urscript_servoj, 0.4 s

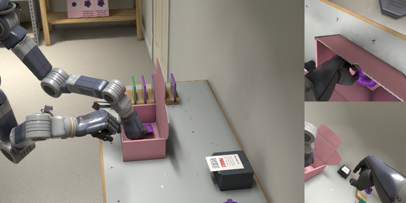R joints -30 16 77 126 49 -87 -49, 456 -281 252, 60 16 -79, 76 20 62, 9, tips 15 29 124, 15 63 125, 6 44 75, -10 40 66, -22 39 60. L joints -15 39 -30 63 0 -80 -69, 568 19 41, 53 59 -61, 0 72 69, 0, tips 13 -40 124, 16 -58 126, 7 -45 63, -10 -42 56, -22 -42 51. Torso joints 666. Base. Camera 426 -1377 1041, 11 84 -53, 99 -13 0
servoj([-0.5197, 0.2747, 1.3368, 2.1990, 0.8491, -1.5141, -0.8592]) # right
rq_move(231) # right
set_thumb([0.015, 0.029, 0.124]) # right
set_index([0.015, 0.063, 0.125]) # right
set_middle([0.006, 0.044, 0.075]) # right
set_ring([-0.010, 0.040, 0.066]) # right
set_little([-0.022, 0.039, 0.060]) # right
servoj([-0.2608, 0.6881, -0.5242, 1.0945, 0.0061, -1.4040, -1.2031]) # left
rq_move(255) # left
set_thumb([0.013, -0.040, 0.124]) # left
set_index([0.016, -0.058, 0.126]) # left
set_middle([0.007, -0.045, 0.063]) # left
set_ring([-0.010, -0.042, 0.056]) # left
set_little([-0.022, -0.042, 0.051]) # left
set_torso([0.666])
set_base([0.000, 0.000, 0.0000])

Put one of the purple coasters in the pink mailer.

rq_move(230) # right
set_index([0.015, 0.064, 0.125]) # right
servoj([-0.2658, 0.6844, -0.5254, 1.0829, 0.0069, -1.3870, -1.1968]) # left
set_thumb([0.017, -0.049, 0.121]) # left
set_index([0.018, -0.046, 0.122]) # left
set_ring([-0.010, -0.043, 0.056]) # left
set_base([0.000, 0.000, -0.0001])
